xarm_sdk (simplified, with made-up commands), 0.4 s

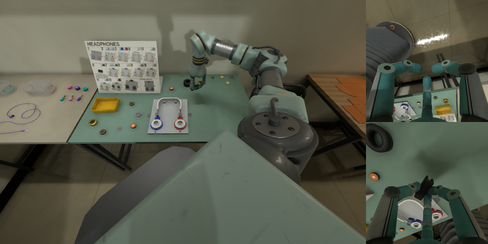R 462 -483 109, 0 0 -100, -95 30 0, 12, tips 0 -22 147, 6 7 144, -8 6 143. L 314 369 200, 0 0 -100, 42 91 0, 22, tips 0 19 133, 17 -10 132, -17 -9 133. Base. Head -41 55. Camera 78 -48 584, 42 -37 -82, -66 -75 0
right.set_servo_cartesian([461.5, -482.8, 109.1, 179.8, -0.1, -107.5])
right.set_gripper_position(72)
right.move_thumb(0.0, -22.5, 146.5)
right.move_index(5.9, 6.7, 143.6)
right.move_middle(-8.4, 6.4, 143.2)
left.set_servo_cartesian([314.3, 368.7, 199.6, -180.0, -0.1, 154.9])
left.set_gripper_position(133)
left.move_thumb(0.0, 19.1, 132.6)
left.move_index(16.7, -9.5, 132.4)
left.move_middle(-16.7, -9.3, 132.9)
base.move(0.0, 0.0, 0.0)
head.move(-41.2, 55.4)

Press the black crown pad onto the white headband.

right.set_servo_cartesian([522.8, -377.8, 102.1, 179.7, -0.2, -123.8])
right.set_gripper_position(0)
right.move_thumb(0.0, 1.2, 134.0)
right.move_index(3.6, -10.9, 137.2)
right.move_middle(-6.8, -8.1, 138.0)
left.set_servo_cartesian([314.4, 369.2, 199.4, -180.0, -0.1, 154.9])
left.set_gripper_position(134)
left.move_thumb(0.0, 18.1, 132.7)
left.move_index(16.8, -9.6, 132.4)
left.move_middle(-16.4, -9.1, 132.8)
base.move(0.0, -0.2, 0.0)
head.move(-41.0, 55.4)
